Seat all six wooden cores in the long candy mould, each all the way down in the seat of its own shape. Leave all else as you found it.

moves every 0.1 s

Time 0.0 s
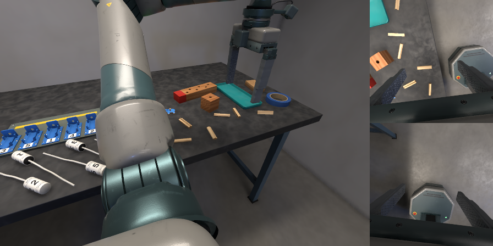C536 R604574282500600500530500405128e620525201 L544558369500600500530500405128e459501375

R499499499 L499499499500500500460
L500502502501502502460
L502506508503506504460
L504510513505511507460
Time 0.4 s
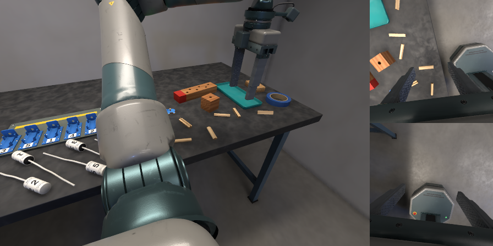C536 R604574282500600500530500405128e621525201 L544560371497600502526502404067e461501375

L505511516506515510460
L505512517507517511475
L504512516508518512500
L504512516508519511500
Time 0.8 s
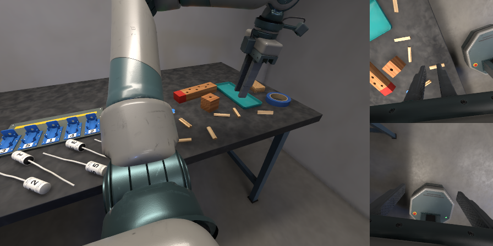C536 R604574282500600500530500405128e620525201 L546564377485598512506513401027e469497375

L505511517508519512500
L505512517508519512500
L505512517508518512500
L505512516508519511500
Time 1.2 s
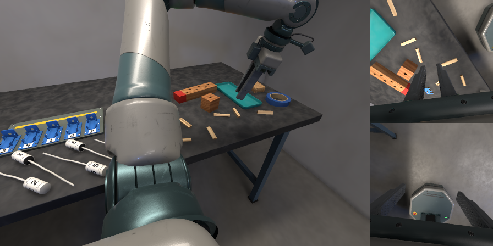C536 R604574282500600500530500405128e620525201 L548568382476594523484520403027e479494374

L505511516508519511500
L506511516509519511500
L506512516509518512500
L506512516508518512500
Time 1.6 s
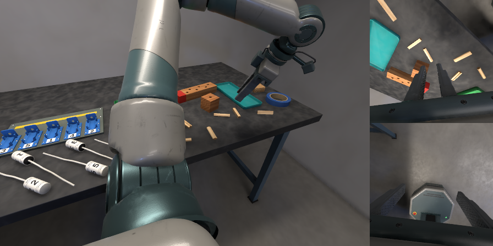C536 R604574282500600500530500405128e620525201 L550573389470587540458525413027e488492373

L506512516508518512500
L506512516508519511500
L506512515508519512500
L506512515508519512500
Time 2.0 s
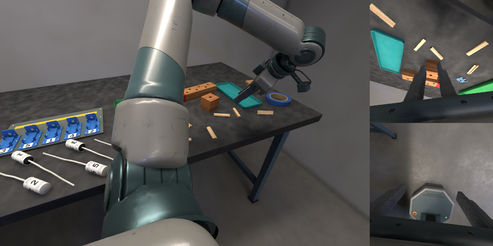C536 R604574282500600500530500405128e620525201 L552578395468578554436525427027e495491372

L506513515508519512500
L506513515508519511500
L506513514508519511500
L506513514508518512500
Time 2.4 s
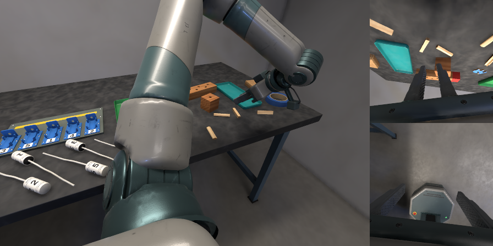C536 R604574282500600500530500405128e620525201 L555583400472568568419521446027e502492371

L506514513508518512500
L506514513508518512500e517513505
L506515512508519512500e511520512
L505516511508519512500e510522513
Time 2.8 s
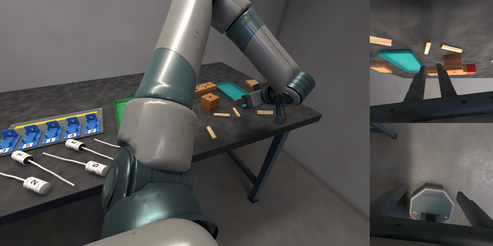C536 R604574282500600500530500405128e620525201 L557588405478557579407512466027e508495372

L505517509508519511500
L504518507507517510500
L503518504506514509500
L502514501504510507500
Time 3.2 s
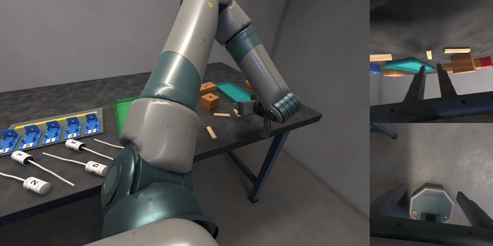C536 R604574282500600500530500405128e620525201 L558594408488548587401502485027e512500375

hold
L500502499
hold
hold
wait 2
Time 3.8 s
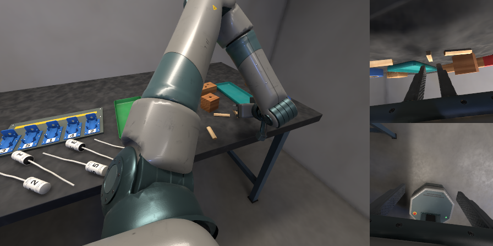C536 R604574282500600500530500405128e620525201 L559596408490547588401500489027e514501374

hold
L499498499
L499497498
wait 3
L499500499
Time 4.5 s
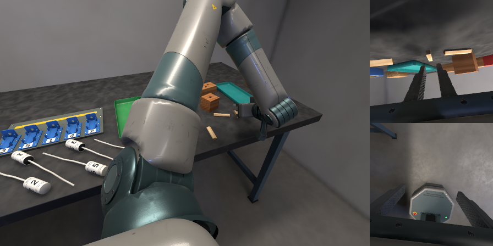C536 R604574282500600500530500405128e620525201 L559596408490547588401500488027e514501374

L499507499
L499515499
L500518499
L500516499
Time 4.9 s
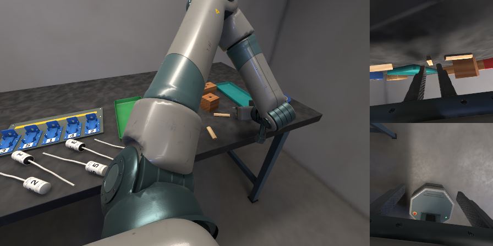C536 R604574282500600500530500405128e620525201 L558600408490547588401500488027e516504375

L500509499
hold
hold
L499499499500500499473
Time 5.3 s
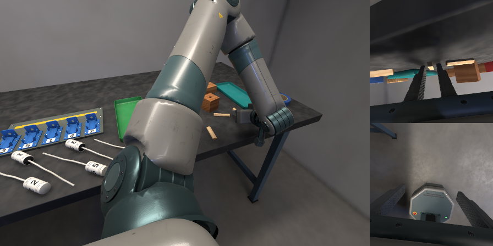C536 R604574282500600500530500405128e620525201 L559602408490547588401500488027e518505375

hold
hold
hold
L499497499
L498490499499497497500
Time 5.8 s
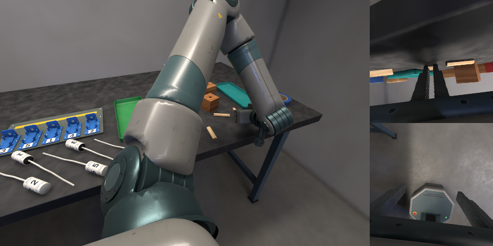C536 R604574282500600500530500405128e620525201 L558602408490547588401501488010e518505376

L497481500498493493500
L495474501497489488500
L493471502497486485500
L490472504496484484500
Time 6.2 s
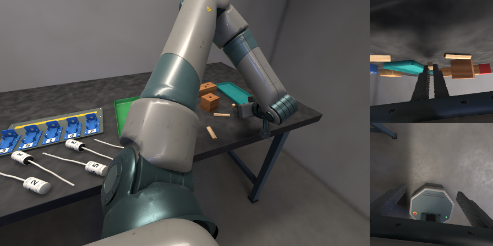C536 R604574282500600500530500405128e620525201 L557595408487551585403511478010e510502376

L488474505496484484500
L486475507496484483500e462502508
L484476508496484483500
L482478509495483483500
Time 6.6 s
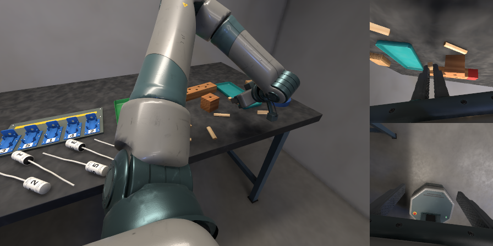C536 R604574282500600500530500405128e620525201 L553587411482559579413528459010e496502379

L481480509495483484500
L480481510496484484500
L480483510496484483500
L479484511496484483500
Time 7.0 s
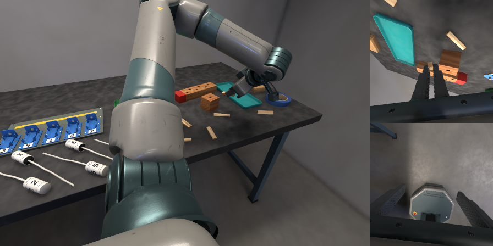C536 R604574282500600500530500405128e620525201 L547581415480568571430541442010e482505381

L478486511496483483500
L478486512496484484500
L478488512496484484500e466518503
L477488512496484484500e468512499
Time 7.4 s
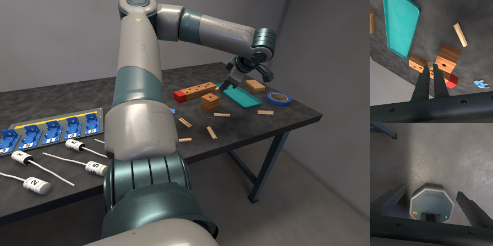C536 R604574282500600500530500405128e620525201 L540577419482575563452549428010e468512383

L477489512496483484500e468513499
L477490512495483483500e469519500
L477491513495484483500e470514497
L477492513495484484500e471505493
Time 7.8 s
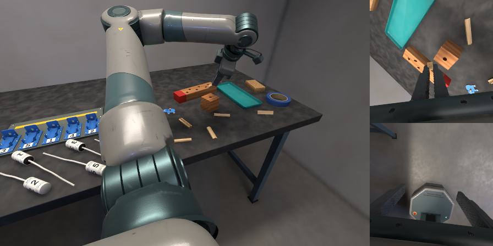C536 R604574282500600500530500405128e620525201 L532574424487582555477551417010e456518383

L476492513496484484500e472503491
R500499498 L476493512496483484500e472506492
L477494513496483483500
L477495513495484483500
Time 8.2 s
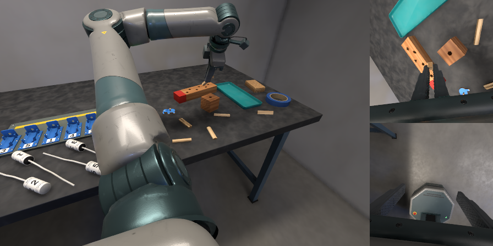C536 R604574282500600500530500405128e621525201 L524572429493587548504549413010e446520379

L477496513495484483500
L477497513495484484500
L477497513496484484500
L477498513496484484500
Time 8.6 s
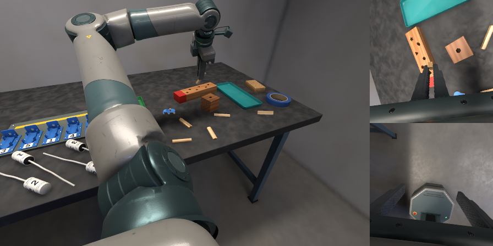C536 R604574282500600500530500405128e621525201 L518571433501590543526541413010e436521375

L477499513496484483500
L477501513495484483500
L478503513495484483500
L479506513495484483500
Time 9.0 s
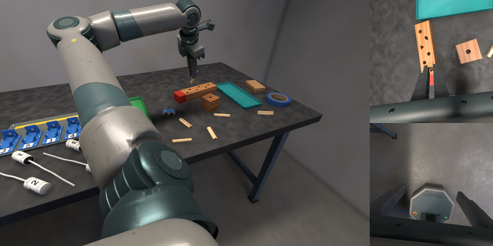C536 R604574282500600500530500405128e621525201 L510572438512591539550529418010e428523371

L480510512496483483500
L483515510496483483500
L487519507496484484500
L492520504496487486500
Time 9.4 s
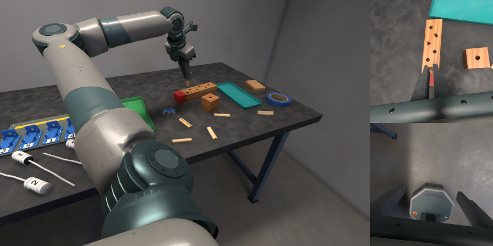C536 R604574282500600500530500405128e621525201 L504577443524590537571510430010e420526366

L496519502497489489500
L498513500498493493500
hold
hold
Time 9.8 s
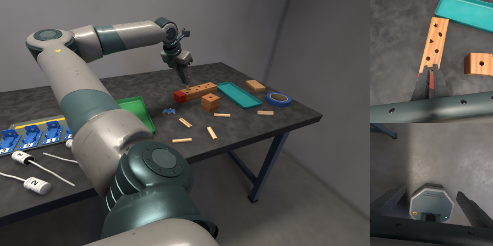C536 R604574282500600500530500405128e621525201 L503583443529588537578500438010e417529365

hold
L500502497500499499500
L500505496
L500506496500499499500
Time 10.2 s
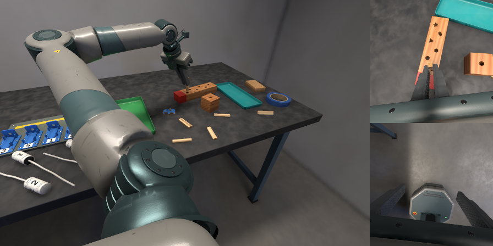C536 R604575282500600500530500405128e621525201 L503584443529588537579500438010e417529364

L499505498
L499505499
L499505499
L500504499
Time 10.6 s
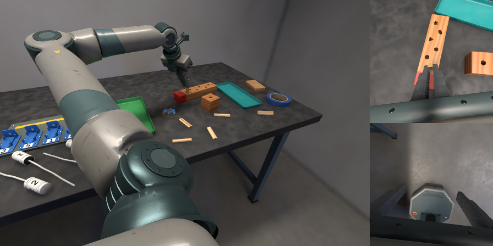C536 R604574282500600500530500405128e621525201 L503586443530588537579499439010e416529364

hold
hold
hold
L499502498
L499506498
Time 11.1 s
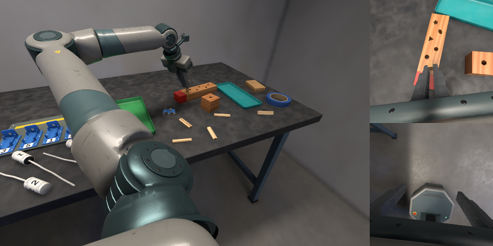C536 R604574282500600500530500405128e621525201 L503587443529588537579499439010e417529364

L499510499
L500512499
L500511499
L500507499
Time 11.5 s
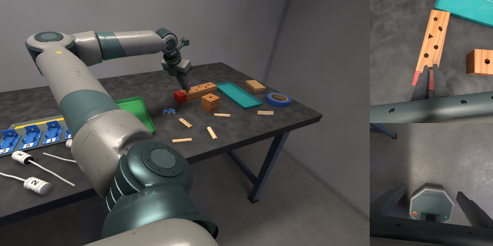C536 R604574282500600500530500405128e621525201 L503591443530588537579499439010e416530364

L499503499
hold
hold
hold
